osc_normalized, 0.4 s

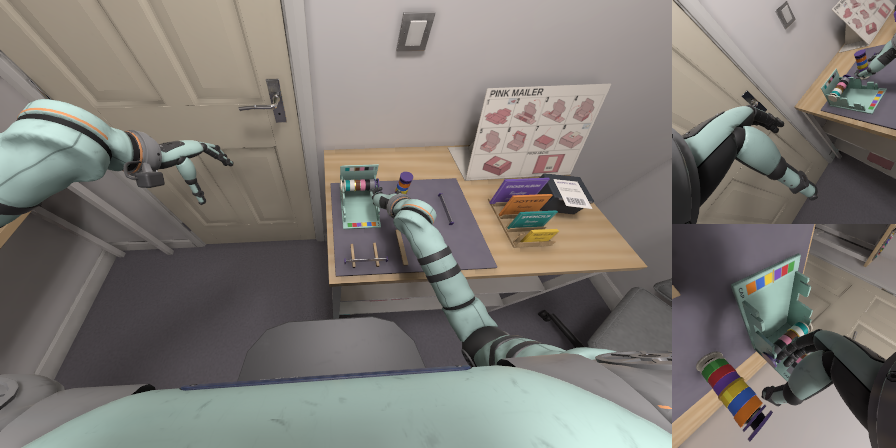R 530 -193 909, 80 -46 -38, 36 88 -29, 41, tips 12 12 105, 20 66 106, 5 66 105. L 424 221 1098, 3 -19 -98, -93 36 -10, 81, tips 13 10 103, 18 -89 104, 3 -90 105. Base. Camera 93 -3 1434, 53 -4 -84, -6 -100 0

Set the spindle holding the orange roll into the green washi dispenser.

[-0.050, -0.124, -0.035, 0.345, -0.101, -0.181, -0.02, 0.000, 0.000, 0.000, 0.000, 0.000, 0.000, 0.000, 0.000, 0.000, -0.001, 0.002, 0.000, 0.000, 0.000, 0.000, -1.00, 0.000, 0.000, 0.000, 0.000, 0.000, 0.000, 0.000, 0.000, 0.000, 0.000, 0.000, 0.000]
